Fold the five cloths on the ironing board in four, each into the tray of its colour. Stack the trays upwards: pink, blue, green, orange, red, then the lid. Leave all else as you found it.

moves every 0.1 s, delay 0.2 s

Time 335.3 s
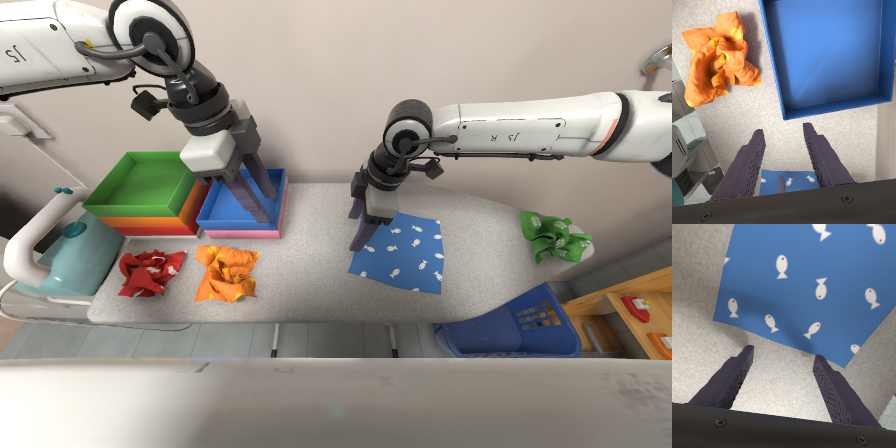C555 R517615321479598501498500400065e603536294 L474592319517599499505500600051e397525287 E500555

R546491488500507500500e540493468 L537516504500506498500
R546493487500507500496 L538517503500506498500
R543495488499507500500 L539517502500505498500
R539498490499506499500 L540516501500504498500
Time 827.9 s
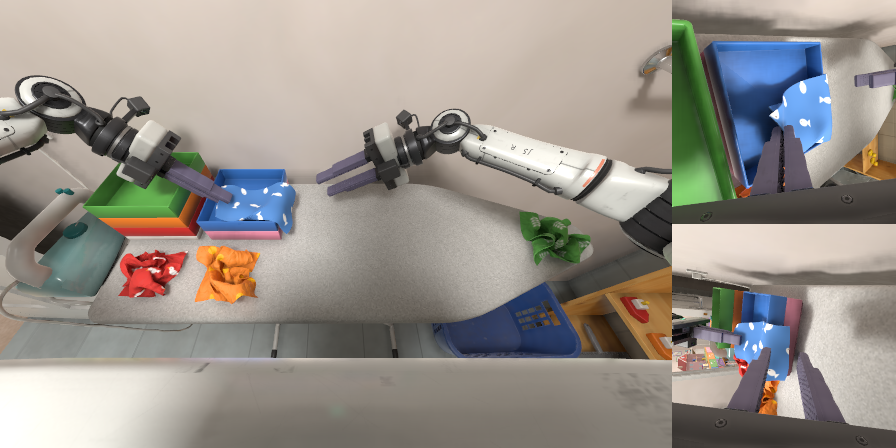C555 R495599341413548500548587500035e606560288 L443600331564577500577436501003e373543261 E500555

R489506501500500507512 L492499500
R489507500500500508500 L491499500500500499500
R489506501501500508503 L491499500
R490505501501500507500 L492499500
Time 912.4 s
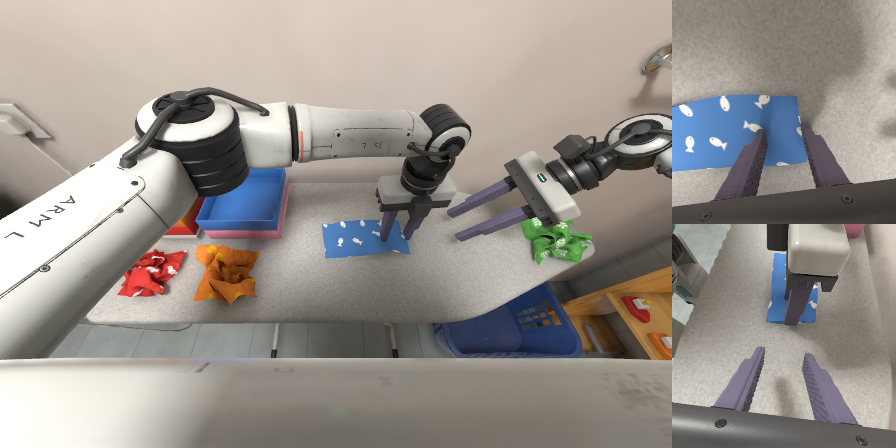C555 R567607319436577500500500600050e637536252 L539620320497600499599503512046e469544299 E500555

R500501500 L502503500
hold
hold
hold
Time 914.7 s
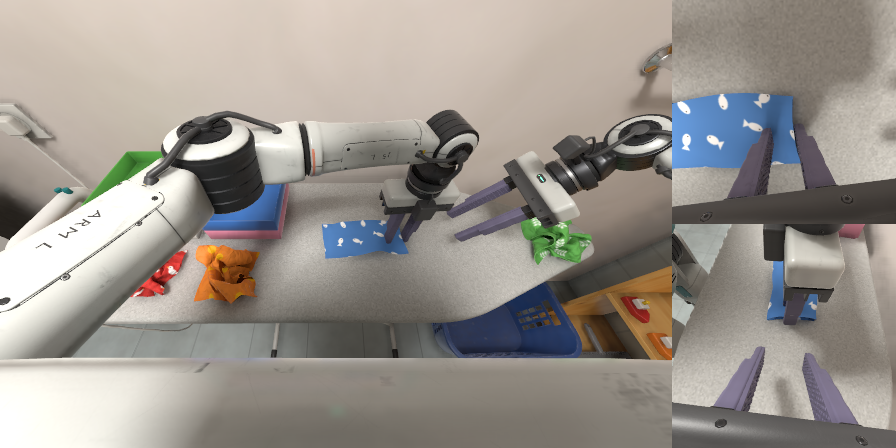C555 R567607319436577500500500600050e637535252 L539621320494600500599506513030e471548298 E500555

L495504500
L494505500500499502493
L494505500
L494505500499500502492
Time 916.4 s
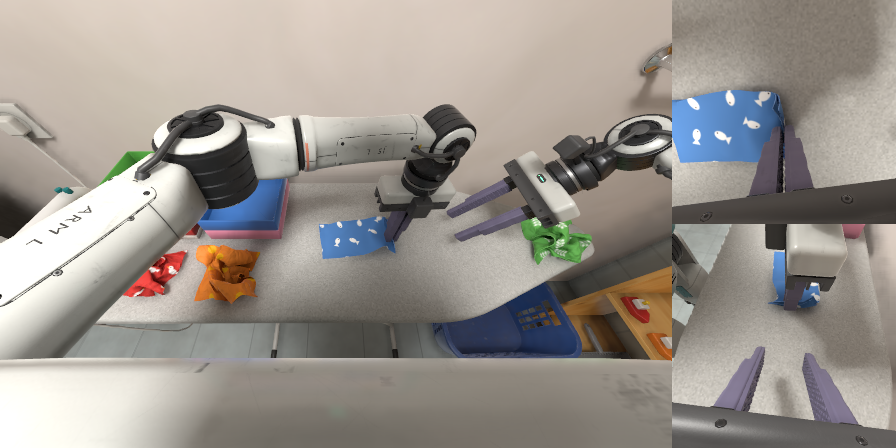C555 R567606319436577500500500600050e637535252 L535619319492600499599508513004e469547299 E500555

L498497500
L498497500
L498498500
L499498500
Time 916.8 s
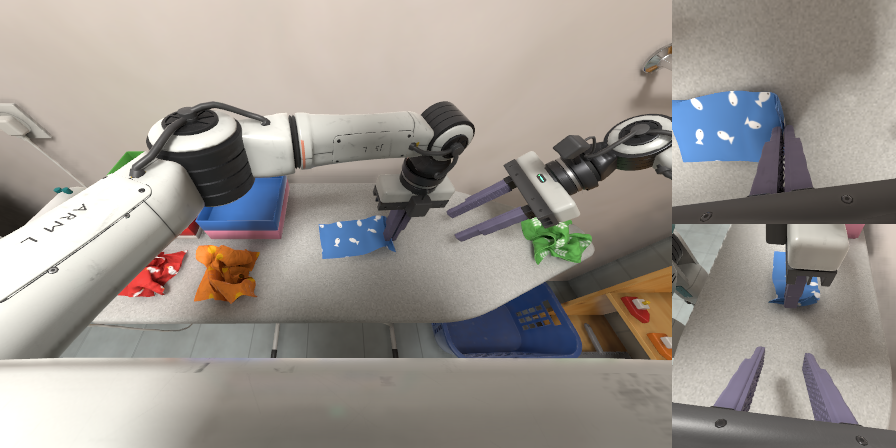C555 R567606319436577500500500600050e637535252 L534618319492600499599508513004e467546300 E500555

hold
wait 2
L499501500
L498502500
L498503500
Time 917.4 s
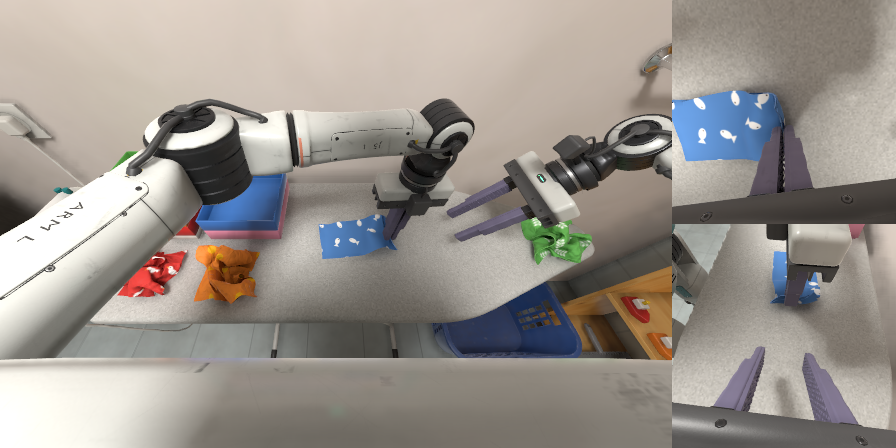C555 R567606319436577500500500600050e637535252 L534618319492600499599508513004e467546300 E500555

L498503499500500500505
L498502499500500499500
L498502500501500498506
L498502500
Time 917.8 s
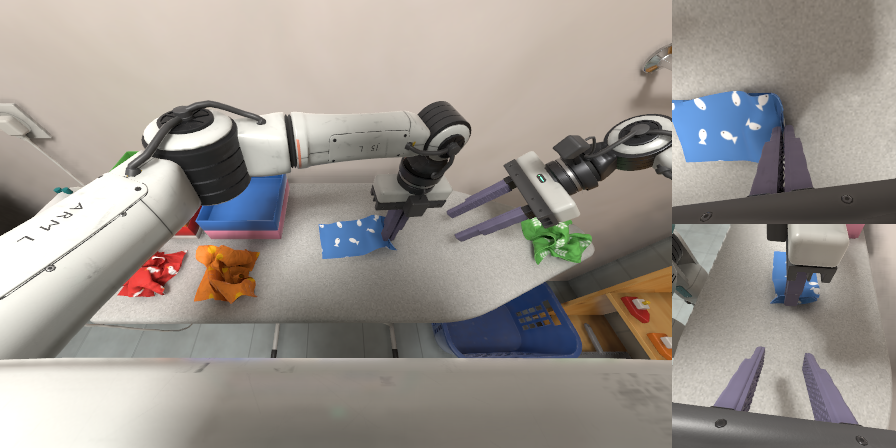C555 R567607319436577500500500600050e637535252 L533619319492600499599508513007e466546300 E500555

L497502500500500499500
L498502500500500498500
L498503500
L498503500500500499500
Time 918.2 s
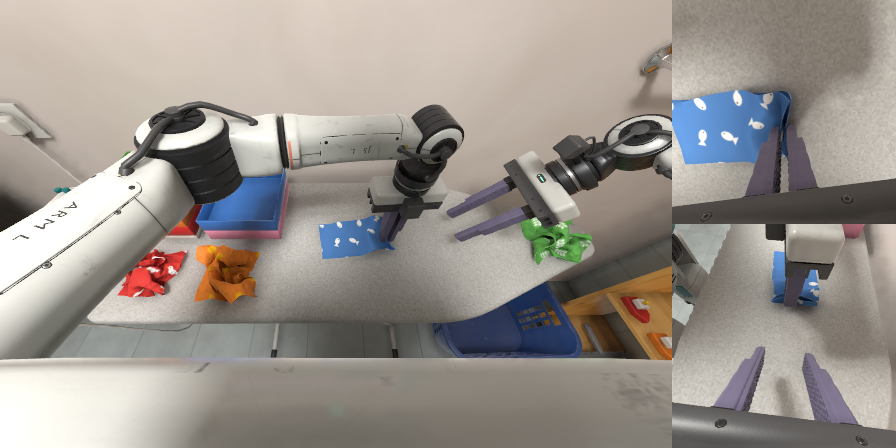C555 R567607319436577500500500600050e637535252 L532620319495600500599505513009e462547301 E500555

L499503500500500499500
L499503501500500499500
hold
hold
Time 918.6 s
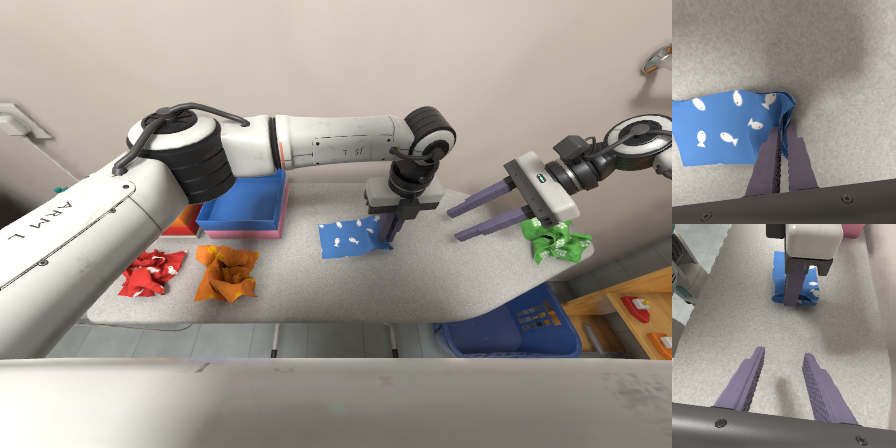C555 R567607319436577500500500600050e637535252 L532620319497600500599503513009e461547302 E500555

hold
L499503501500500501495
hold
hold
hold
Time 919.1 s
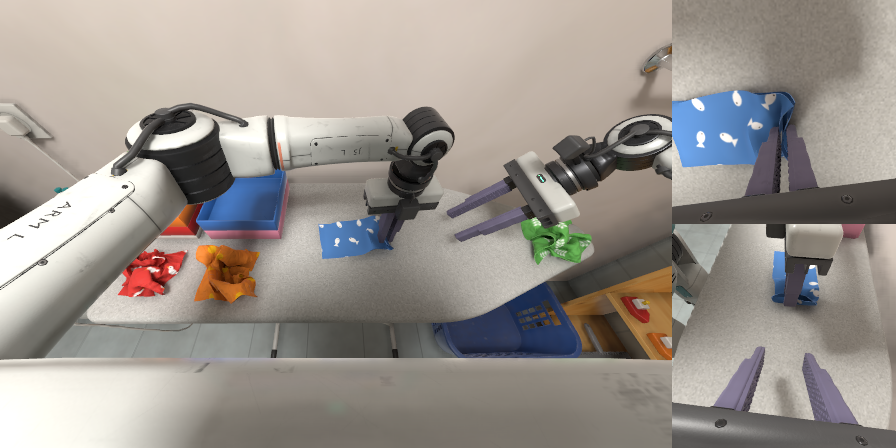C555 R567607319436577500500500600050e637535252 L532620319497600500599503512009e461547302 E500555

hold
hold
hold
hold
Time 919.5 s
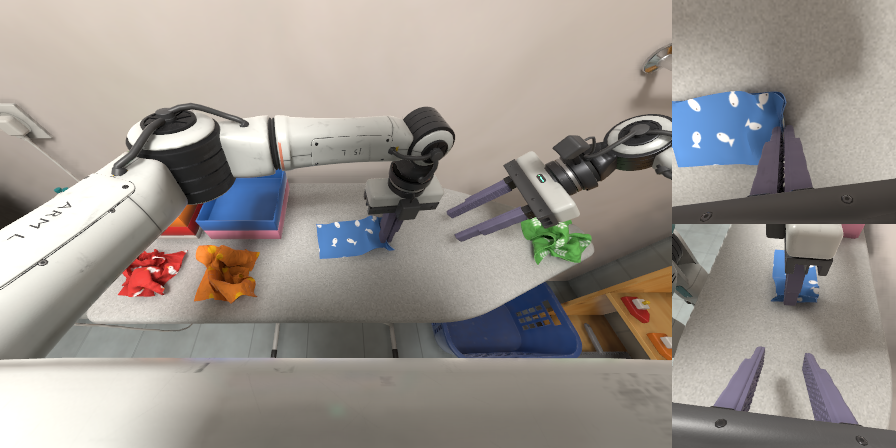C555 R567607319436577500500500600050e637535252 L532620319497600500599503512003e461547302 E500555

L498503501500500500490
hold
hold
hold
R499500501 L496493501500500502500
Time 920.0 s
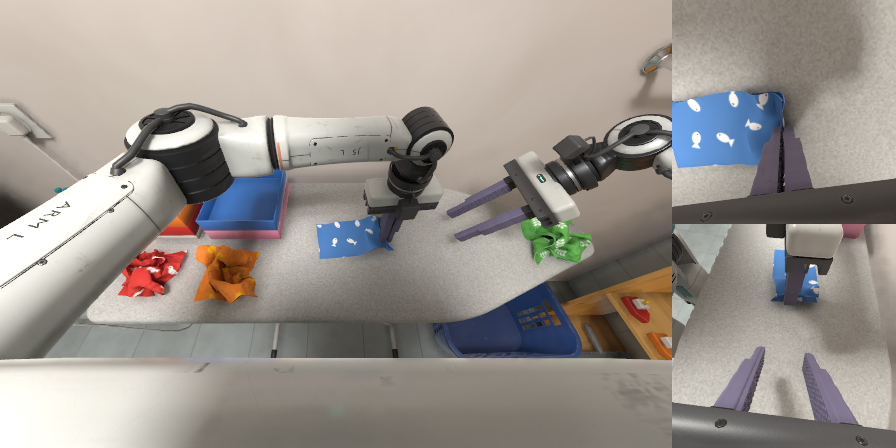C555 R567607319436577500500500600050e637535252 L532620319498600500599502512003e460548302 E500555

R499500502 L494483501500501502500
R498499502 L494477501
R497498502500499500500 L493477501500501501500
R497498503 L491477502
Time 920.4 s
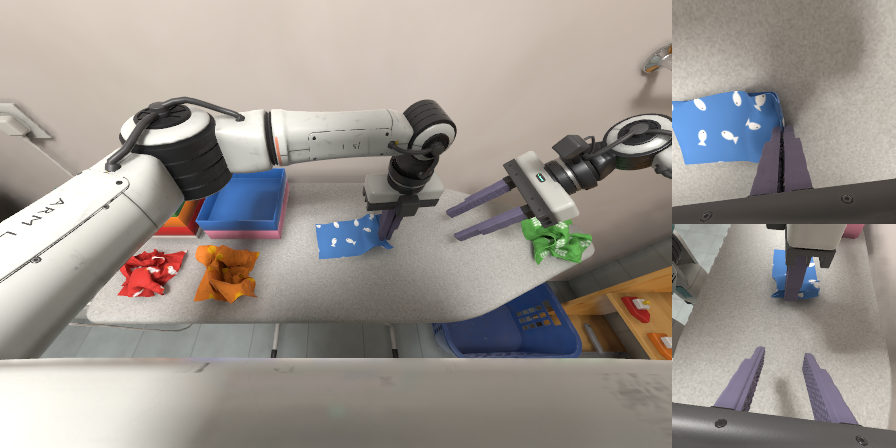C555 R567606319436577500500500600050e637535252 L530615319496600500599504512003e459544302 E500555

R496498503 L489477503500501501500
R495497503 L487476504499501501500
R494496503 L487476505499501501500
R494496504 L486476506500501501500
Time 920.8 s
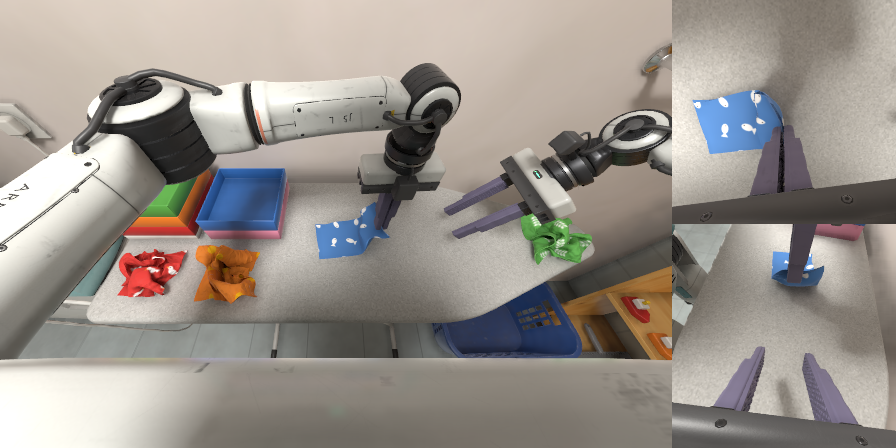C555 R565606320436577499499501600050e636535254 L526605320495600500599505510003e455538303 E500555

R492496505 L485476506
R489495506501500499500 L484475507500501499500
R487494507 L484474507500502498500
R485494507500500498500 L484474508
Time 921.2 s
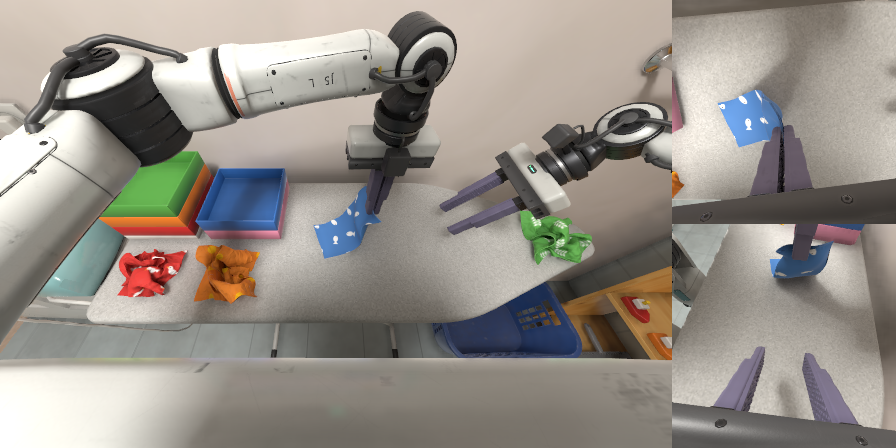C555 R561603323436577500499500600050e635534257 L519593323495600500599505509003e450533303 E500555

R484494508 L483475508500501499500
R482493509500500499500 L482477509500501498500
R481493509500500499500 L481480510500502498500e482488498
R479493510 L479484510499502498500e481485497
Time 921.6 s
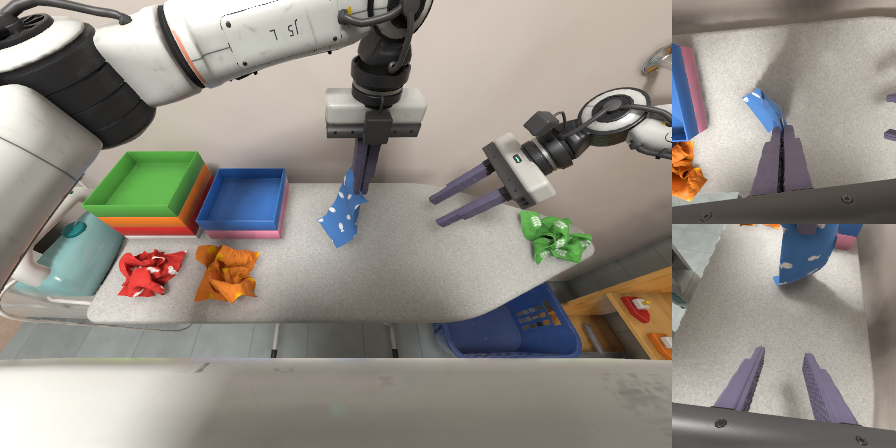C555 R554601326438578499499500600050e632531263 L511582327498600500600502507003e442528303 E500555

R478493510 L478486511500502498500e481488497
R476493511 L476488512500502498500
R475493511 L474490512500502498500
R475493511 L474492512500502499500
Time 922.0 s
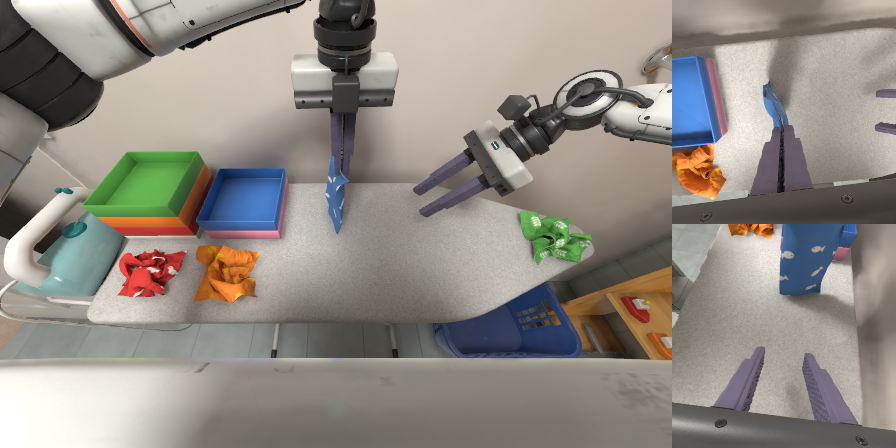C555 R544597331438579499499500600050e627529270 L502575332501600500600499504003e433524302 E500555

R475493510 L475493511500502499500
R475494509 L477495509500502498500
R476494509 L478498508500501498500
R477495508e485493514 L480499507500501498500
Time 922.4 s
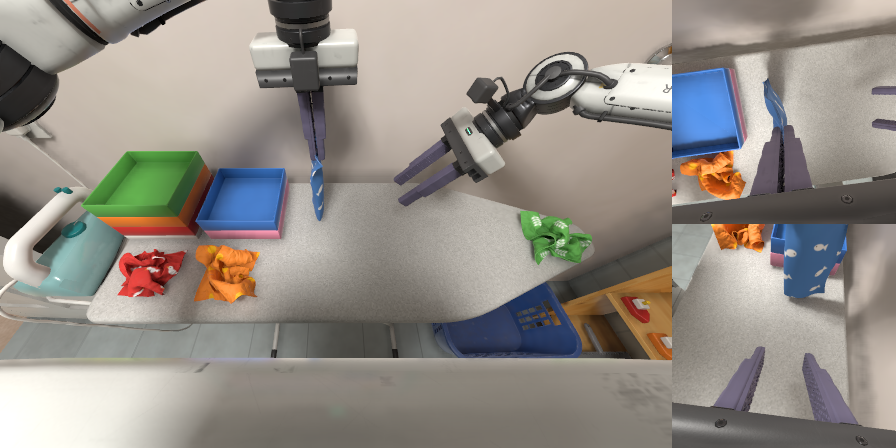C555 R533594335438579499499500600050e620527278 L490572336504600500600496501003e425524300 E500555

R478496506e486493512 L482499506
R479496506 L483499505500500499500
R482496505 L485500504500500499500
R489497503 L491500502500500499500
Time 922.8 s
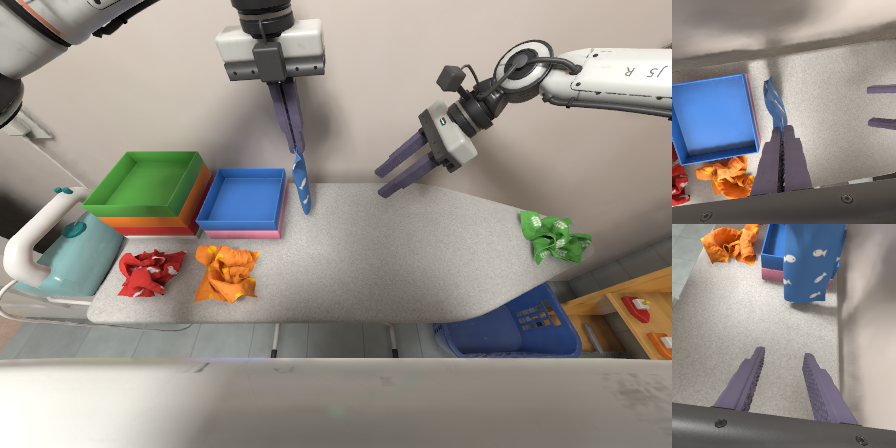C555 R523592338438579499499500600050e614524284 L482572339507600500600493500003e418525298 E500555

hold
hold
hold
hold
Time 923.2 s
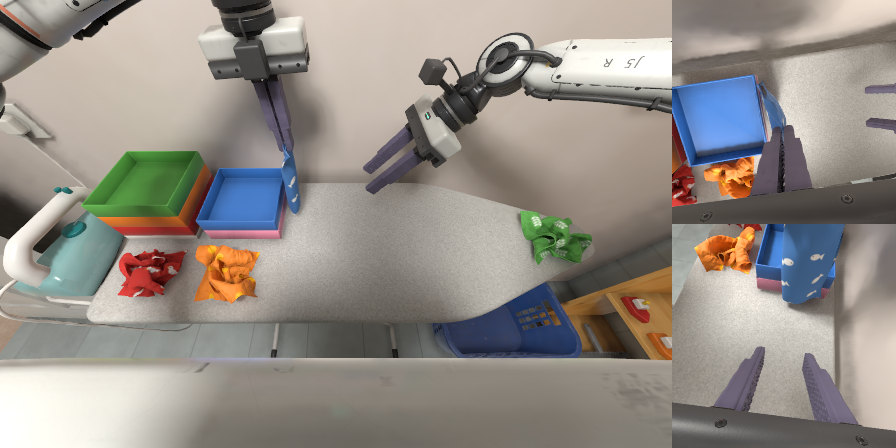C555 R520592339438579499499500600050e612524285 L480572340508600500600492500003e416525298 E500555

hold
hold
hold
hold
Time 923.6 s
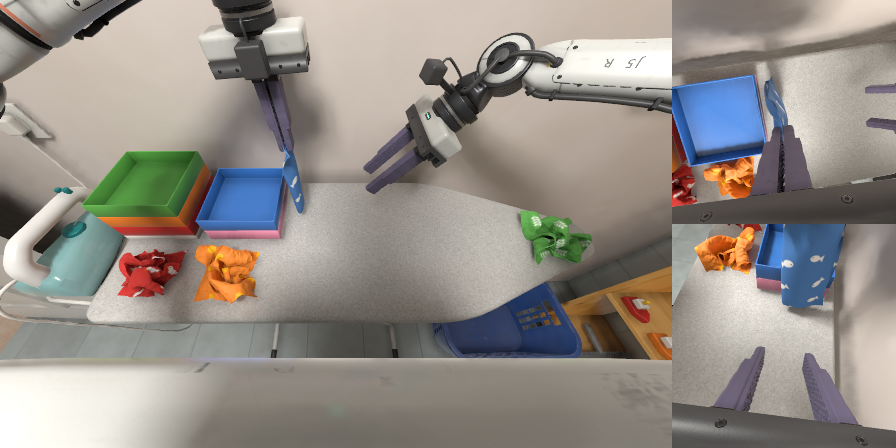C555 R520592339438579500499500600050e612524285 L480572340507600500600493500003e416525298 E500555

hold
hold
hold
hold
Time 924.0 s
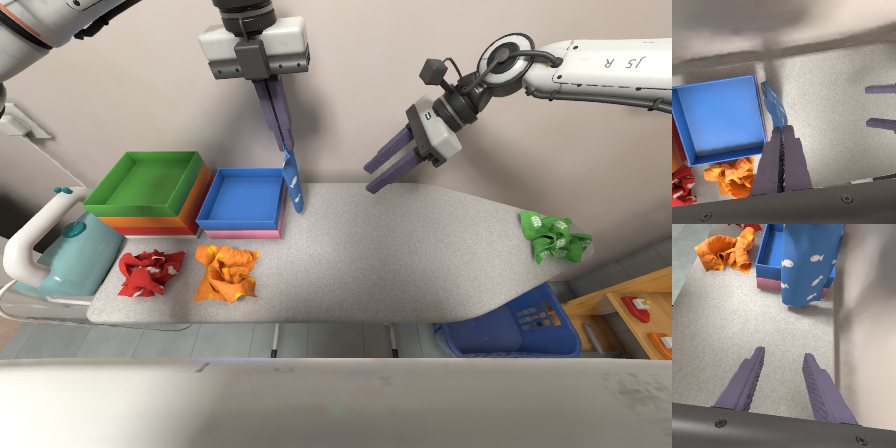C555 R520592339438579500499500600050e612524285 L480572340507600500600493500003e416525298 E500555

R495500500 L493501500500500497500
R491500500 L486503500500500495500
R488499500 L482504500500500495500
R487498500 L481505499500500495500
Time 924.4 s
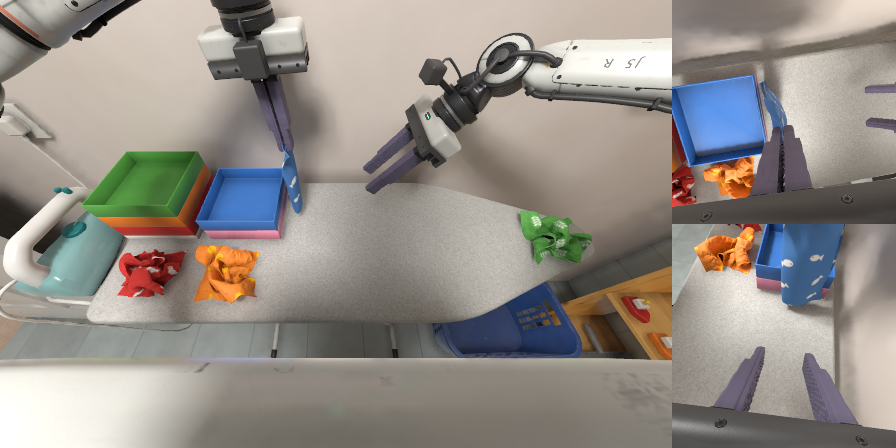C555 R519592339438579500499500600050e611523286 L477572340511599500599489501003e412527296 E500555

R487498500500501500500 L481505499500500494500
R486498500 L480505499500500494500
R484498500 L479506499500500494500
R484497501 L479506500500500493500
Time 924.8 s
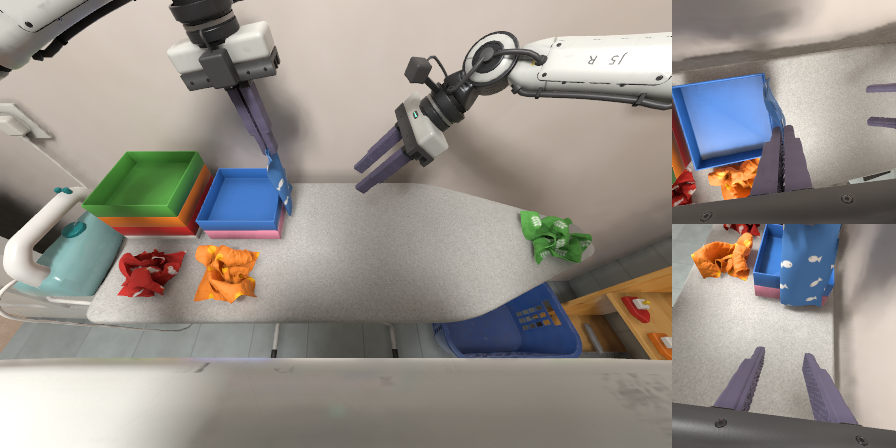C555 R514591339438579500500500600050e607522288 L470574339518598500598482501003e402531291 E500555

R483496501500500501500 L478507500500500493500
R482496501500500502500 L478508500500500494500
R481496500500500502500 L479508500500500494500
R481496501 L479508500500500493500
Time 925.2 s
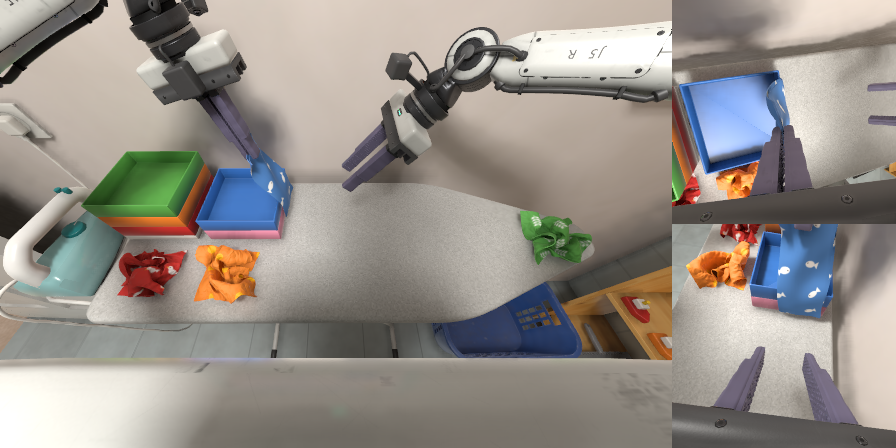C555 R506590339438578500500500600050e603522291 L460577339528596501596472501003e392536285 E500555

R482496501500500501500 L478509500500500493500
R483497501 L478509500500500494500
R484498500500500501500 L480509500500500495500
R485498500 L481509500500500496500
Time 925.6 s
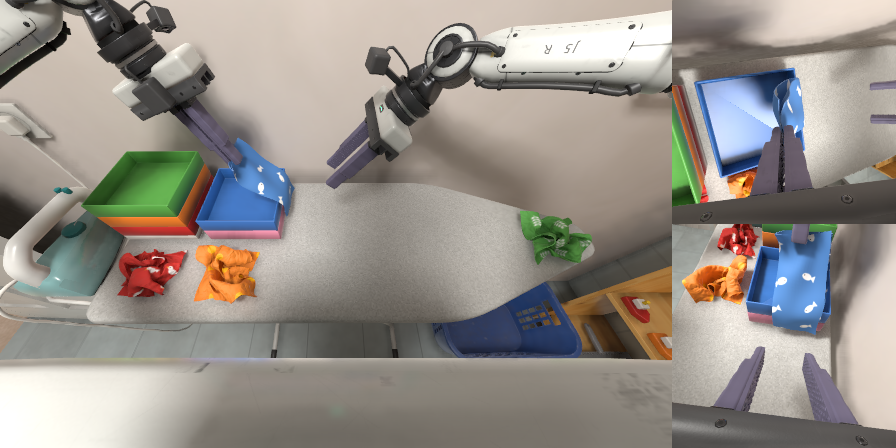C555 R497588340436577500500500600050e598521294 L450581339538592501592462500003e385540278 E500555

R486498501 L481508500500500496500
R486498500 L482508500500500496500
R487498500 L484508500500500496500
R489498501 L486507500500500497500
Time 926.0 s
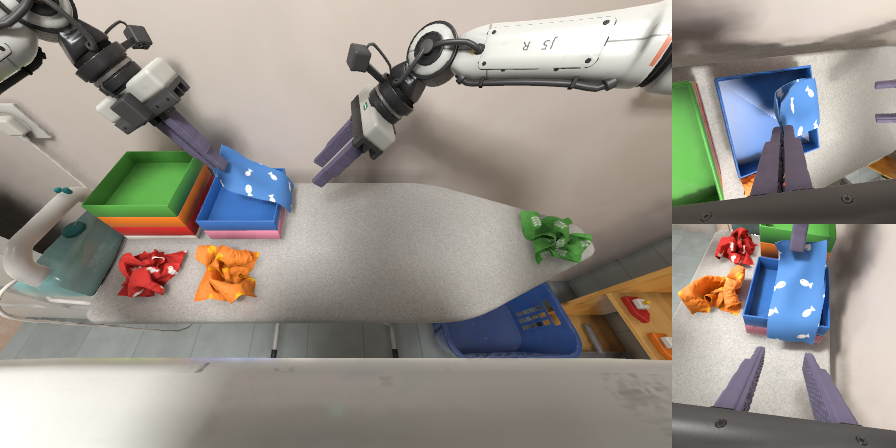C555 R492587340436577500500500600050e593520296 L442584339544590501590456500003e381543272 E500555

R494499500 L491504500500500498500e496498495
hold
hold
hold
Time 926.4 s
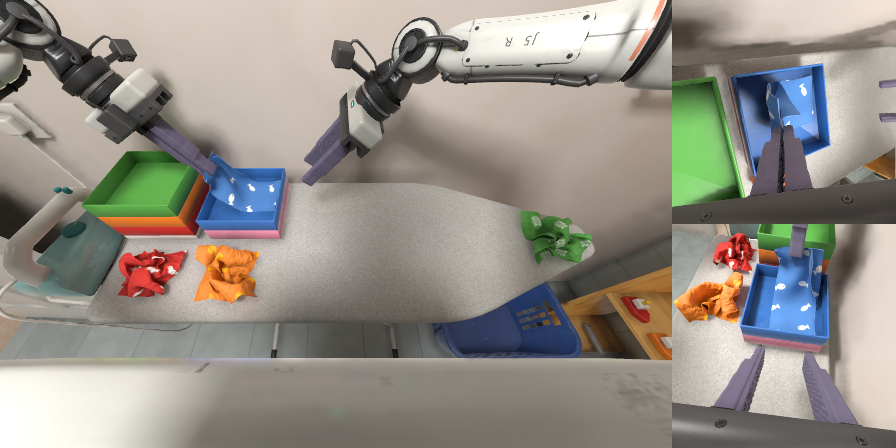C555 R488586340436577500500500600050e591520297 L437586339547588501588453500003e379542270 E500555

hold
hold
hold
R504501500 L495500500500501499500
R508502501 L490500499
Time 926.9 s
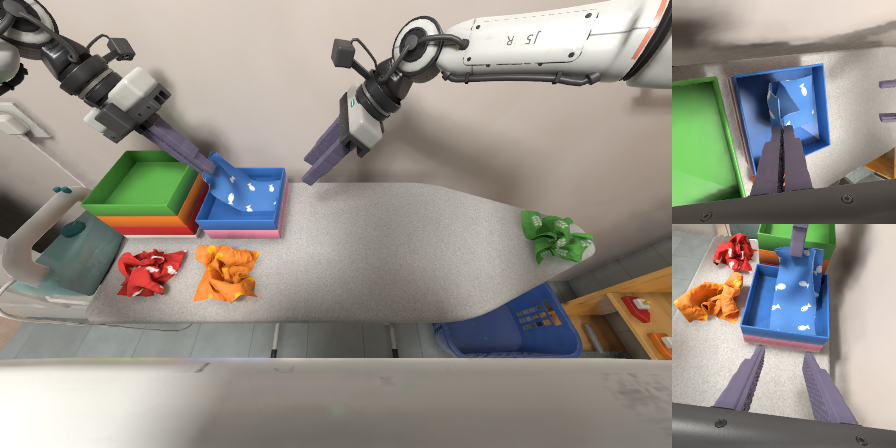C555 R488586340436577500500500600050e591520297 L437586339547588501588453500003e379542270 E500555

R510502500 L488500498500501498500
R509502499 L489500498
R509502500 L489500498499501499500
R509502500 L489500498499501499500
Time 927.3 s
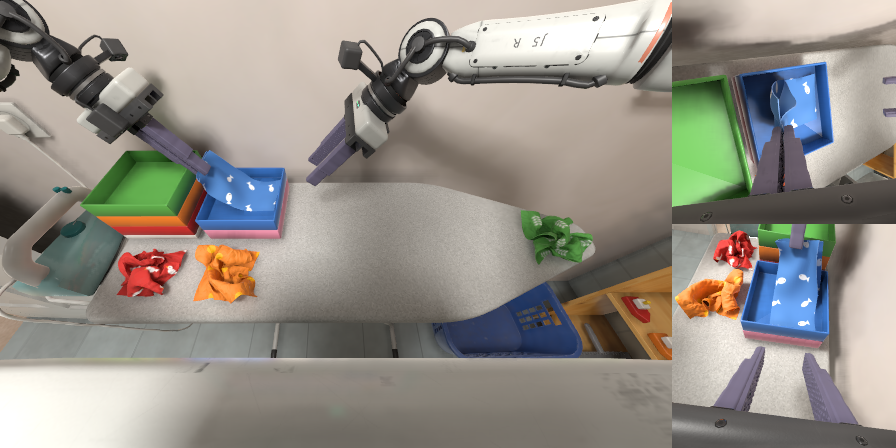C555 R491587340436577500500500600050e594520296 L433586339549587500587451499003e378543268 E500555

R506501500 L493500499500500499500
hold
hold
hold
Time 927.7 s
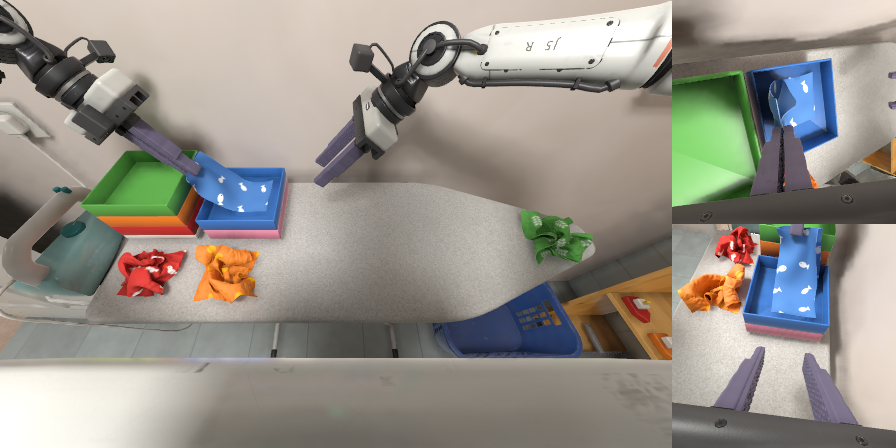C555 R494587340436577500500500600050e596521295 L430586338550587499587450499003e377543267 E500555

hold
R500500500501500501500
hold
R500500500500500500500
R501501500 L501500501500500501500
